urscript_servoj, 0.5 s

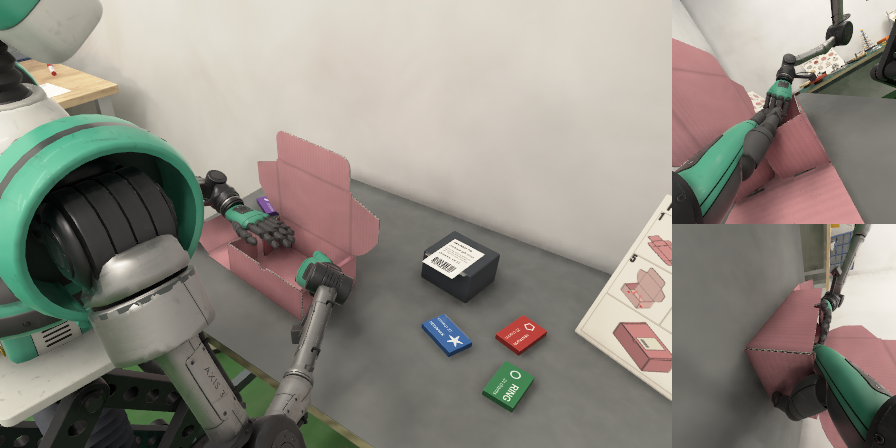R joints 2 33 -26 109 51 -41 -85, 450 -100 809, 67 2 -74, -3 100 0, 12, tips 16 32 124, 21 58 125, 5 59 124, -12 59 121, -27 58 109. L joints 32 35 -47 64 124 -70 -96, 427 102 792, -13 -56 -82, -8 83 -55, 28, tips 51 -105 74, 26 -143 97, 4 -153 102, -18 -145 98, -39 -123 85. Torso joints 314. Base. Camera -119 -643 1510, 61 56 -56, 68 -73 0
servoj([0.0331, 0.5711, -0.4533, 1.8944, 0.8974, -0.7236, -1.4879]) # right
rq_move(224) # right
set_thumb([0.016, 0.032, 0.124]) # right
set_index([0.021, 0.058, 0.125]) # right
set_middle([0.005, 0.059, 0.124]) # right
set_ring([-0.012, 0.059, 0.121]) # right
set_little([-0.027, 0.058, 0.109]) # right
servoj([0.5668, 0.6050, -0.8248, 1.1162, 2.1661, -1.2260, -1.6755]) # left
rq_move(180) # left
set_thumb([0.051, -0.105, 0.074]) # left
set_index([0.026, -0.143, 0.097]) # left
set_middle([0.004, -0.153, 0.102]) # left
set_ring([-0.018, -0.145, 0.098]) # left
set_little([-0.039, -0.123, 0.085]) # left
set_torso([0.314])
set_base([0.000, 0.000, 0.0000])

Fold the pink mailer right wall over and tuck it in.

servoj([0.0175, 0.5916, -0.4547, 1.8941, 0.9406, -0.6754, -1.5438]) # right
rq_move(230) # right
set_thumb([0.014, 0.034, 0.124]) # right
set_middle([0.005, 0.060, 0.124]) # right
set_ring([-0.012, 0.058, 0.121]) # right
servoj([0.5678, 0.5977, -0.8273, 1.1016, 2.1664, -1.2321, -1.6721]) # left
rq_move(179) # left
set_thumb([0.051, -0.106, 0.074]) # left
set_ring([-0.018, -0.145, 0.097]) # left
set_little([-0.040, -0.122, 0.085]) # left
set_base([0.000, 0.000, -0.0003])
